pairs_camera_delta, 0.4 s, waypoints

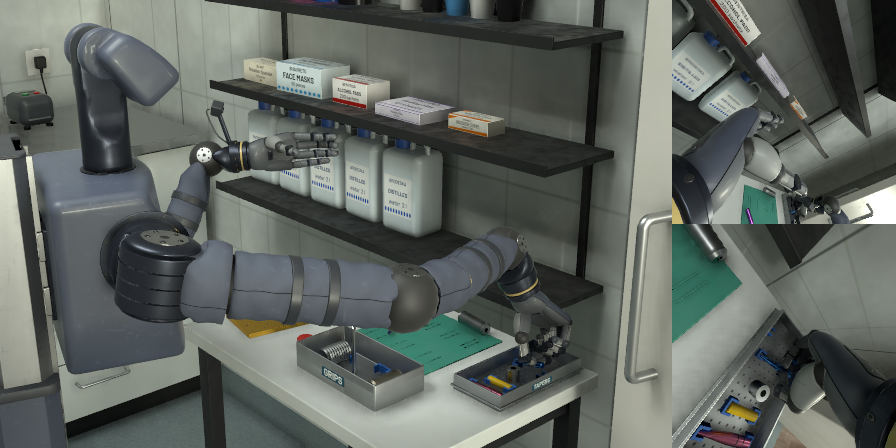R 339 243 1624, -2 99 -12, 77 9 63, 0, tips 18 35 106, 19 56 108, 6 44 67, -10 42 59, -21 41 54. L -44 -154 1908, 78 10 -62, -62 27 -74, 96, tips 15 12 123, 21 -106 124, 4 -106 125, -13 -107 122, -28 -104 102. Camera 1589, -2 -94 -33

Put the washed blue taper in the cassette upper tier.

R: position x=+1 y=+5 z=+0 rotation rx=+2.3 ry=+2.7 rz=+2.4 grip=+1 thumb thumb_x=+0 thumb_y=+3 thumb_z=-1 index index_x=+0 index_y=-2 index_z=-2 middle middle_x=+0 middle_y=+0 middle_z=-1 ring ring_x=+0 ring_y=+0 ring_z=+0 little little_x=+0 little_y=-1 little_z=-1 | L: position x=+0 y=+0 z=+0
